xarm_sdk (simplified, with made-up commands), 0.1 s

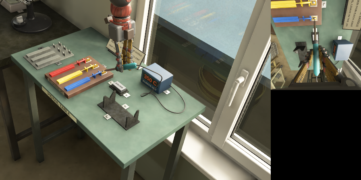R 717 124 133, 6 -16 -98, 94 34 0, 21. Base. Camera 286 -793 882, 36 67 -65, 91 -39 10
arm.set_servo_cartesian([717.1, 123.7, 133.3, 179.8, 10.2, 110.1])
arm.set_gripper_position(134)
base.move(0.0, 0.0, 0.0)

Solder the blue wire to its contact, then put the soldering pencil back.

arm.set_servo_cartesian([716.7, 121.4, 155.2, 179.8, 9.6, 110.1])
arm.set_gripper_position(0)
base.move(0.0, 0.1, 0.0)
